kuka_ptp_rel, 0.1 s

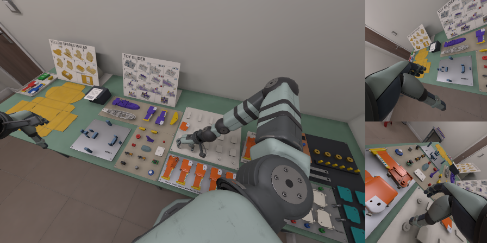R joints 100 60 24 120 -6 18 -97, 382 -221 54, 0 5 -100, 78 63 3, 65, tips 13 0 105, 20 78 105, 5 79 105, -8 34 55. L joints 158 28 28 113 38 -9 -16, 520 212 389, 0 0 -100, -100 0 0, 81, tips 13 10 103, 18 -89 104, 3 -89 105, -11 -90 102. Torso joints 828. Base. Head -31 54. Camera 116 -39 749, 50 -30 -81, -52 -85 0

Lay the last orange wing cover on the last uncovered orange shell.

R: PTP_REL {A1 0.15, A2 -1.12, A3 0.59, A4 -4.27, A5 0.33, A6 -3.46, A7 2.04}
R: GRIP(65.6)
